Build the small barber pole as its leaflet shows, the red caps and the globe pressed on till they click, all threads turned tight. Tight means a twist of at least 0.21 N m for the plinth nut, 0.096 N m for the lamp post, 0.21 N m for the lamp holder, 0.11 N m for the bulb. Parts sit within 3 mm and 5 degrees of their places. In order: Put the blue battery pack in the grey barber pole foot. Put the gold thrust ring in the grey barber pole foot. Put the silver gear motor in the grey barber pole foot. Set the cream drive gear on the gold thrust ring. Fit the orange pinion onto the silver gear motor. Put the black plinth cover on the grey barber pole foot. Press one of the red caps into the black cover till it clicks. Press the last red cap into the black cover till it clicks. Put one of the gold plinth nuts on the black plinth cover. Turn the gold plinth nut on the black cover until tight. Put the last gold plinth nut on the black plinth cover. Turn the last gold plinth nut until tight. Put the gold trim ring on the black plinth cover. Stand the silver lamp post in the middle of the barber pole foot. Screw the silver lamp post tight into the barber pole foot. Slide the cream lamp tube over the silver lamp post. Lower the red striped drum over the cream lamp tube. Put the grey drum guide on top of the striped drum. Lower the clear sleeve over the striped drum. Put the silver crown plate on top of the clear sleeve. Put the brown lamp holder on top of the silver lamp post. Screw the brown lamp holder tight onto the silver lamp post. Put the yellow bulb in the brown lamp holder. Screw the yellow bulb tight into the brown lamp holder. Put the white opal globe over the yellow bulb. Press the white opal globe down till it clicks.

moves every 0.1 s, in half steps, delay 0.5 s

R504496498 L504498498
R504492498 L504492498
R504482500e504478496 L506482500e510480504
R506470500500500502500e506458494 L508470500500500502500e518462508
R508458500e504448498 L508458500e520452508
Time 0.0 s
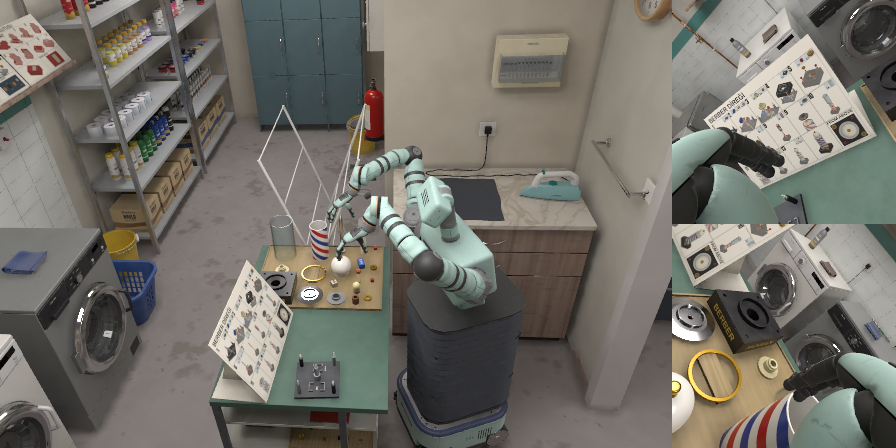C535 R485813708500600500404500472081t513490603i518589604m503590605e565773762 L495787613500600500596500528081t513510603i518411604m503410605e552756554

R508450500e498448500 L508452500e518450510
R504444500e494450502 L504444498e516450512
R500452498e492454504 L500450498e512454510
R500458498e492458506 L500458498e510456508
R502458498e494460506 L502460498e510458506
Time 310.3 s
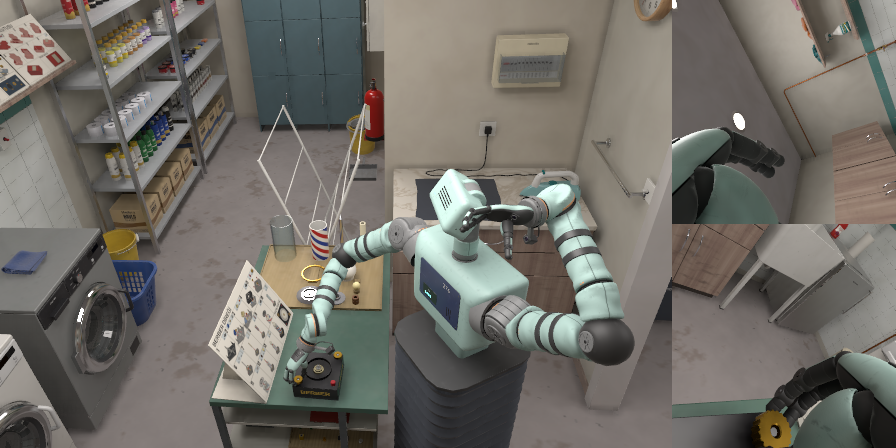C535 R446852532501600500414501449022t511522604i521557605m505557605e490792612 L561658454450521416581544462081t513510603i518411604m503410605e611691417

R498498500504604500500
R500498500504584500500t504518495
R502498500504542500500
R502498500
hold
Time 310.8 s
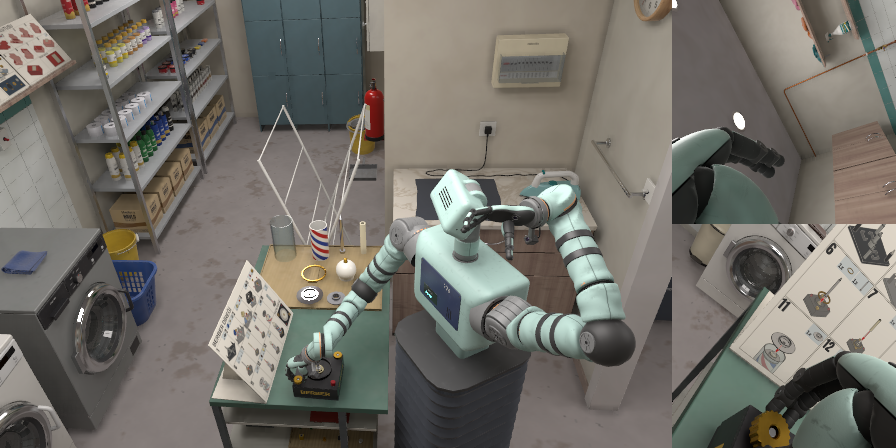C535 R446852532500600499410501544023t513521605i520556605m505556605e505811587 L562658454450521416581544462081t513510603i518411604m503410605e611691417

hold
Rt502510498i499496499m500496499
R500498500500500498500t500501500i500499500m500499500
Rt500499500i500501500m500501500
Rt500499500i500501500m500502500
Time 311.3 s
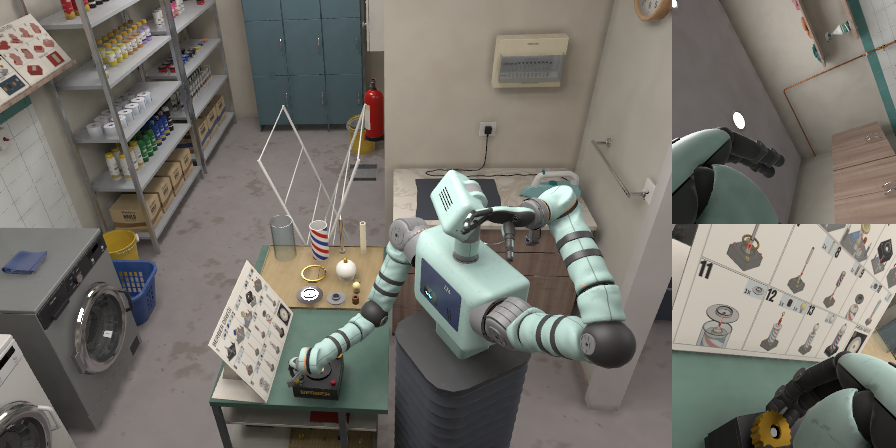C535 R446852532499600500449499586022t512522604i520556605m505557605e511813565 L561659453450521416581544462081t513510603i518411604m503410605e611691417

Rt500498500i500502500m500502500
R502498502t500497500i500503500m500503500
hold
hold
Rt501499500
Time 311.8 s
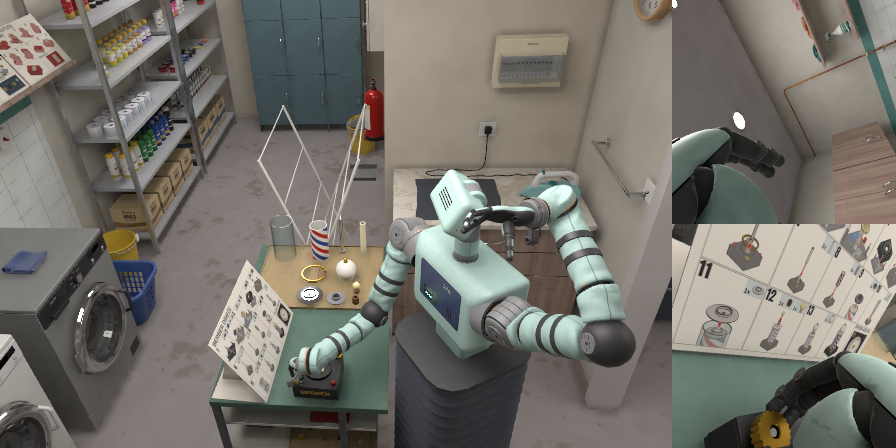C535 R446852532500600500449500586025t512520605i521558606m505558606e511813564 L561658453450521416581544462081t513510603i518411604m503410605e611691417

hold
R500498502500498500500t501500500i499500500
R500498502500494500500
R500496502500474500500
R498496502500436500500
R498498502500406500500e461490628
R502498504498396498500
R504498506498396498500
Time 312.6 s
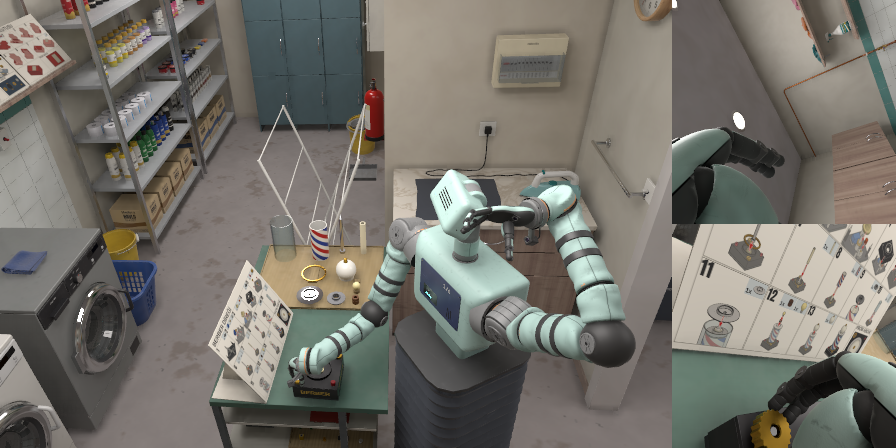C535 R446852532500600500448500585032t513517605i520561606m505561606e511813565 L561658453450521416581544462081t513510603i518411604m503410605e611691417

R502500504498396498500e439432621
R500498502498394498500
R500496500498394496500
R502496500498396496500
R502496500498394496500
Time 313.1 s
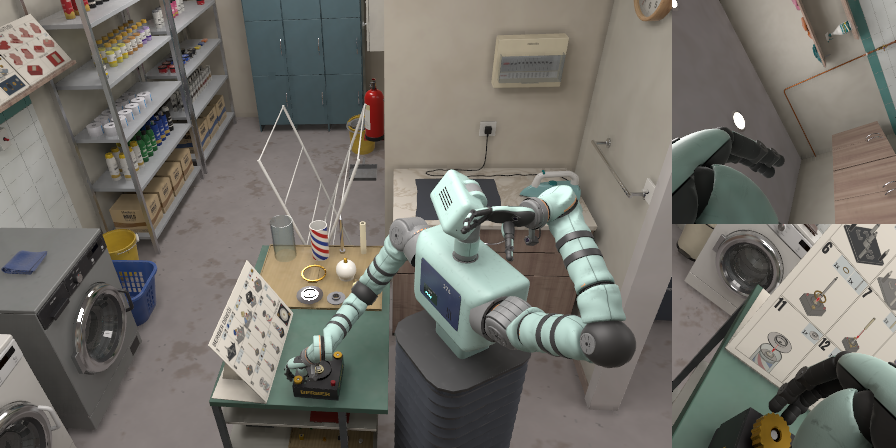C535 R446852532499600501404499529031t513517605i520561605m505561606e504811588 L561658453450521416581544462081t513510603i518411604m503410605e611691417

R500496502498402498500
R498494502496418498500e438408493
R496494502496428498500
R494492502500432498500
R494494502500430500500e489502477
